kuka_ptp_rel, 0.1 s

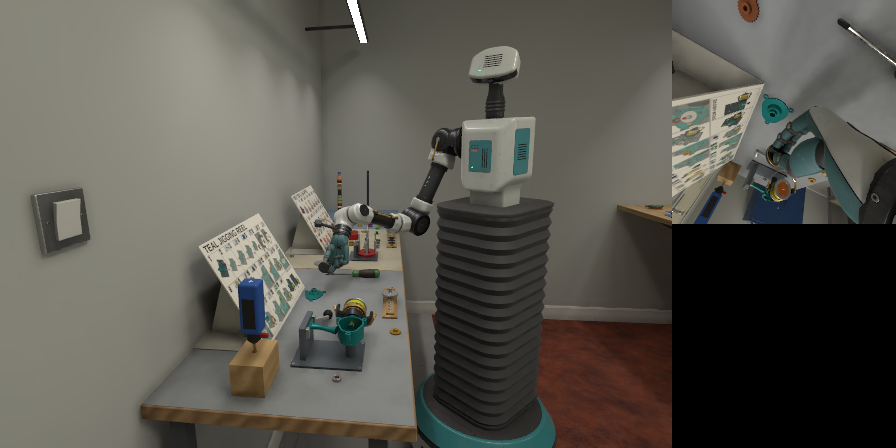R joints 15 12 96 38 -69 146, 604 -220 897, 82 57 -11, -8 -7 -99, 3, tips 15 37 124, 24 53 125, 6 55 125, -10 42 56, -22 42 51. Torso joints 390. Base. Camera 1296 791 1300, -58 -79 -21, -80 59 -2

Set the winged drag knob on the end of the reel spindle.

GRIP(0.1)
SET_base({forward 0.2, left 0.0, turn_left 0.20})
